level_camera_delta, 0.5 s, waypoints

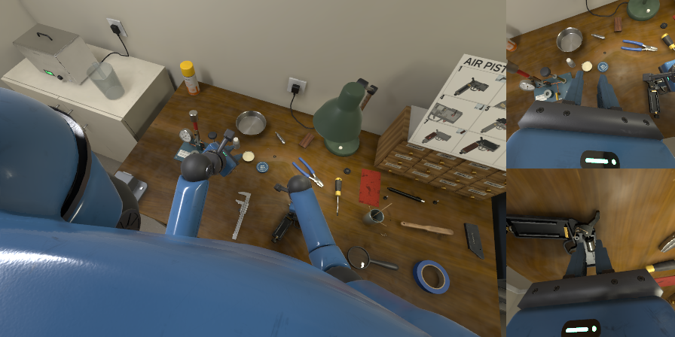R 188 919 277, 17 98 -7, 38 0 93, 20. L -63 667 396, 33 72 61, 70 25 -67, 29. Base. Head 22 63. Camera 962, 0 89 46, 100 0 0

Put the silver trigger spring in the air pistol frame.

R500487499500500500527 L500500500 B500500500 E500500
